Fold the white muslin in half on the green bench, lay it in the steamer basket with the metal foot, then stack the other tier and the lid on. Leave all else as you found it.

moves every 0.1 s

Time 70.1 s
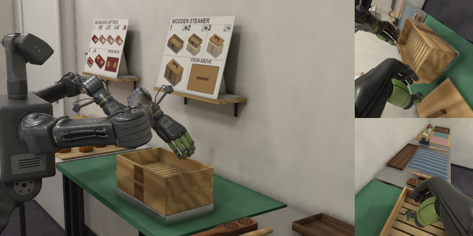C512 R507602617541587529557500418028t515525624i521569625m504568625r487568622l473571609e470569550 L453602672540587529443500582028t515474624i521432626m504431625r487431622l473430610e386565746

B503539500
B502524500
B501508500
hold
hold
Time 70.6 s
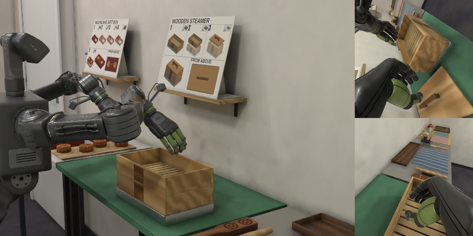C512 R502602626541587529557500418028t515525624i521569625m504568625r487568622l473571609e464569559 L449602682540587529443499582028t515474624i521432626m504431625r487431622l473430610e383565755

hold
hold
hold
hold
hold
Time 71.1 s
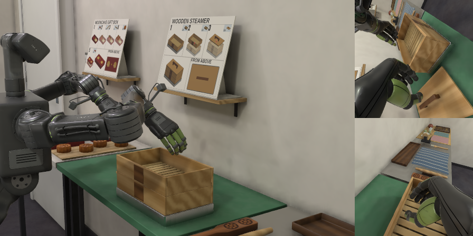C512 R502602627541587529557500418028t515525624i521569625m504568625r487568622l473571609e464569559 L448602682540587529443499582028t515474624i521432626m504431625r487431622l473430610e382565756

hold
hold
R496499505499500501500 L495499505499500501500
R493498512498500502500t500496500i500504500m500504500r500504500l500504500e505491513 L491498512498500502500
R488498523497499503500e507482523 L485498522498501503500
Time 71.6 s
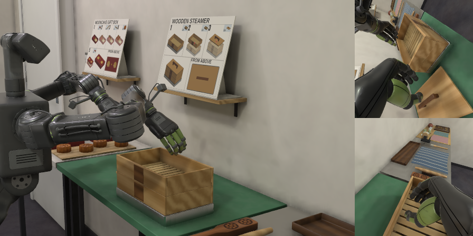C512 R501603628539588528557500418030t515525624i521569625m504569625r487569622l473572609e465567562 L447602684539588528443499582028t515474624i521432626m504431625r487431622l473430610e380566757

R484498530496498504500r500504500e507475532 L479498530497501505500
R481499535495498506500e505470539 L475497535496501506500
R480498538495499507500e502466544 L474496537495501507500
R481498537495499506500e498467545 L475497536495502507500
R482499535496498506500e495472543 L477497534496502506500
